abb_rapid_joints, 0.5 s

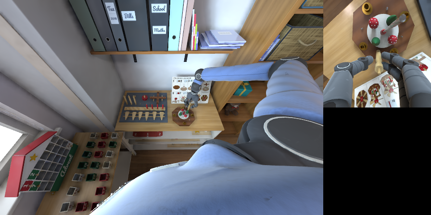R joints 68 68 -98 97 -63 -11 88, 620 -556 121, -1 0 -100, 87 49 -1, 20, tips 0 -22 177, 15 20 178, -15 20 178. Torso joints 932. Base. Head -23 53. Camera 124 -39 979, 55 -23 -80, -39 -92 0
MoveAbsJ [68.2,68.0,-98.2,97.4,-63.1,-11.4,87.9], vmax, fine, tool0;
g_MoveTo 19.6;
Set_thumb [0.0,-21.8,176.7];
Set_index [15.2,20.3,177.8];
Set_middle [-15.2,20.3,177.7];
Set_torso [932.4];
Set_base [0.0,0.0,0.0];
Set_head [-23.1,53.1];

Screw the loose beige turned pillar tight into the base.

MoveAbsJ [72.4,67.4,-103.8,97.3,-61.5,-10.7,32.8], vmax, fine, tool0;
Set_thumb [0.0,-21.5,176.7];
Set_index [15.2,19.8,177.6];
Set_middle [-15.2,19.7,177.7];
Set_head [-23.0,53.0];
